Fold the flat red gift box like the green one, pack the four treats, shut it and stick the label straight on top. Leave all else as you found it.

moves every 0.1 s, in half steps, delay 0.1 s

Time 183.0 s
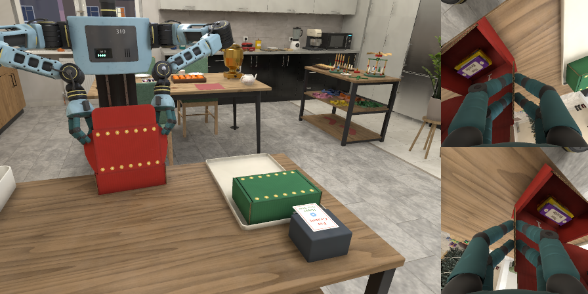C523 R392601485522590463570513571000t519494631i519507631m481507630r481494630e307528503 L451601506507590457599487489000t519505630i519492630m481492630r481505631e503522571

R511512526491550479500 L476510513480450511500
R511512524491550477500e525532495 L476510513478450513500
R511512524491550477500e529530494 L476512511478450513500
R511516526489546476500e527540498 L478514513476454513500
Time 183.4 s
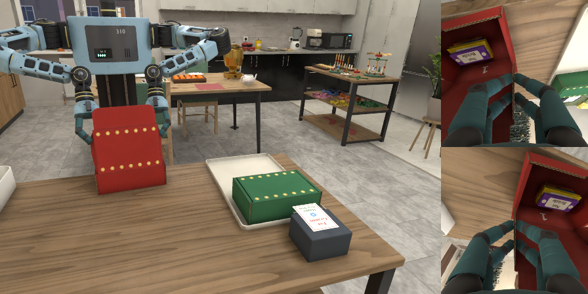C523 R393602488520586453587506549000t519494631i519507631m481507630r481494630e310532503 L447603508514586451598493517000t519505630i519492630m481492631r481505631e502526569

R504526529477532477500e524546501 L481526522467468503500
R493538533463518477500 L484538530456482494500
R489548535450506479500 L485546536449494487500e470566484
R487552535446500480500 L487550537448500483500e466574485
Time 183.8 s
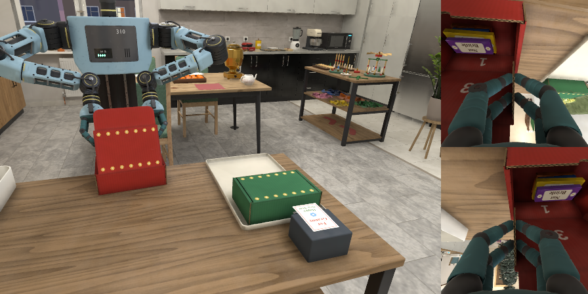C523 R394606493520577439596498529000t519494631i519507631m481507630r481494630e314540503 L444607511523576440592502538000t519505630i519492630m481492631r481505630e498535565

R486556530446498482500 L489554533448502481500e462590499
R488554529450496485500e526578528 L492552529452504479500t500486492m500524485r500478486e466598515
R491538521465496491500e515558524 L493536523466504485500e475572519
R494520513480498495500 Le488538512
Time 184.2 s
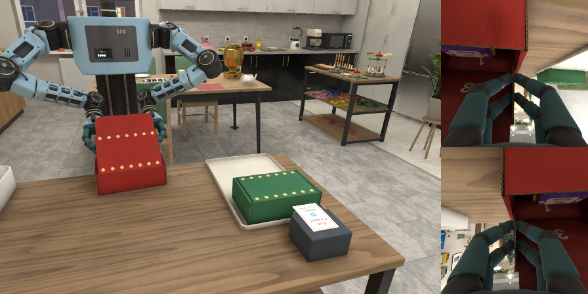C523 R392615498528551419595497531000t519494631i519507631m481507630r481494630e319552506 L442615516530551420593503537000t519505630i519492630m481492631r481505630e492550565

hold
hold
hold
Rt500512494i500481490m500482491r500516491 Lt500489495i500518491m500518490r500483490
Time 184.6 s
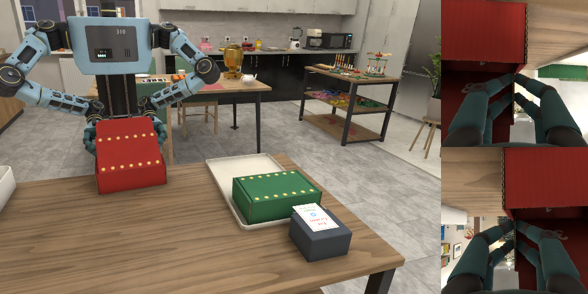C523 R392617499530544415595497532000t519494631i519507631m481507630r481494630e320557508 L442618517531544416593503536000t519505630i519492630m481492630r481505631e491555566

Rt500504498i500493497m500494497r500506497 Lt500496498i500506497m500506497r500494497
Rt500499500i500501500m500501500r500499500 L500498502t500501500i500499500m500499500r500501500
Rt500497500i500503500m500503500r500497500 Lt500503500i500497500m500497500r500503500
Rt500496500i500505500m500505500r500495500 Lt500505500i500495500m500495500r500505500
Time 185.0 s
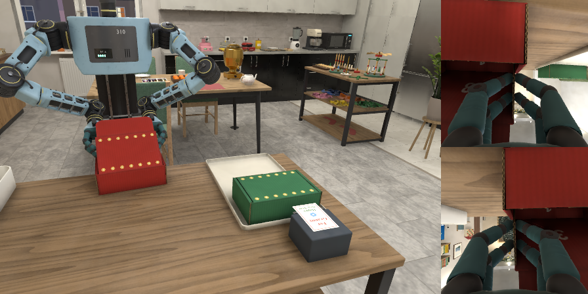C523 R392617499530544415595497532000t518492631i519508631m481509631r481493630e320557508 L442618517531544416593503536000t519507631i519491631m481490631r481507631e491555566

Rt500489499i500511499m500511500r500488500 Lt500511500i500489500m500490500r500512500
Rt500489499i500509499m500509500r500491500 Lt500511500i500493501m500493501
Rt500493500i500506500m500505501r500494501 Lt500507500r500509499
Rt500499500m500501500 Lt500502500m500499500r500503500
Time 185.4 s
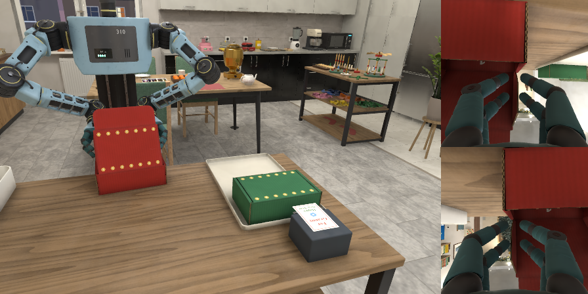C523 R392618499530544415595497532021t518481631i519517631m481518631r481483631e320557508 L442617517531544416593503535020t519519631i519482631m481482631r481518631e491555566

Lt500499500
Lr500499500
Lr500499500
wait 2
R499486510522494515500t500504500i500495500m500496500r500506500 L507492519520500505500e529488526
R497474522542488530500 L517486535539504511500e552468548
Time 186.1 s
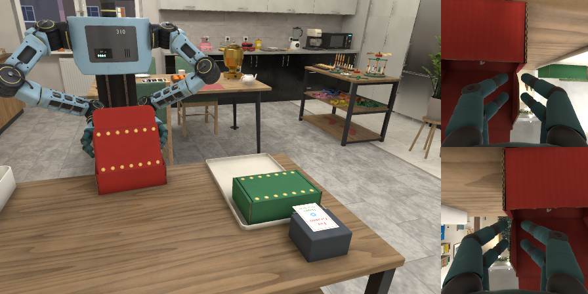C523 R392618499530544415595497532020t518482631i519518631m481518631r481482631e320557508 L442617517531544416593503536019t519518631i519482631m481482631r481519631e491555566

R500460530557482540500t500504500i500495500m500496500r500506500 L527482540550508517500
R507452535556476544500t500504500i500495500m500496500r500506500 L534484533551510523500
R517440535550466545500t500504500i500495500m500496500r500506500 L542488516548514531500
R526430534544456547500t500504500i500495500m500496500r500506500 L548492501543518538500
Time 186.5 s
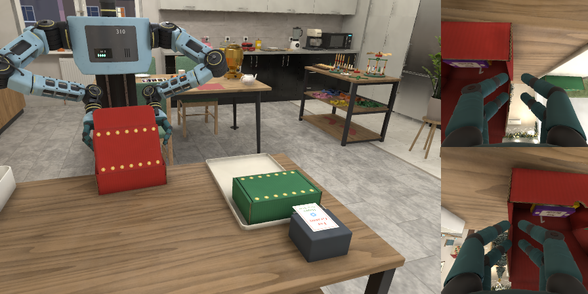C523 R392611504523574437590508543009t518487631i519512631m481513631r481489631e316544504 L447616524521570432595503532019t519518631i519482631m481482631r481518631e504543579

R534420533538448546500t500504500i500495500m500496500r500506500 L555496483538522546500
R540414534532444543500t500504500i500495500m500496500 L558500472535522551500
R542412530525444540500t500504500i500495500m500496500e553426481 L556504457531520553500
R543414526519444535500t500504500i500497500m500495500e557430486 L552504445525516552500e505462507
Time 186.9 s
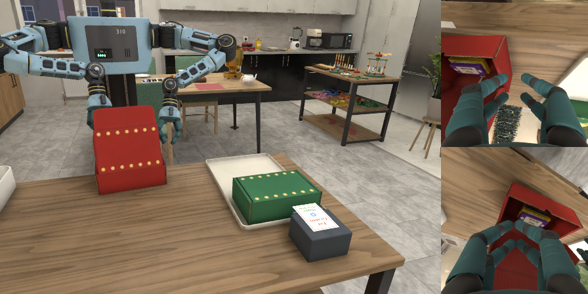C523 R397600509517590459572517568000t518491631i519507631m481510631r481495632e320534500 L455616522496586448595518524019t519518631i519482631m481482631r481518631e510532590

R544418520512444532500t500501500i500498499m500498500r500503499 L547506426519514549500e495486475
R544420516506442527500t500503499i500493497m500494498r500507497 L543510411518510545500e486524456
R547422513499442524500t500504498m500494497 L534516398516508545500
R547420511493442519500 L524522386516508545500
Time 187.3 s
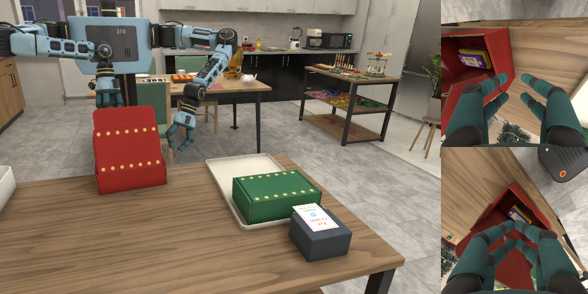C523 R405585513510595472540522589000t518493631i519506632m481508632r481495632e330522498 L463618511466587463588543520019t519518631i519482631m481482631r481518631e510529588

R547424509490442517500r500506497 L513526381514506544500
R540432506488448512500 L495528388511506538500
R534444503488456511500 L484530401510504532500
R528456500491464509500t500503499m500495498 L463532416509502525500
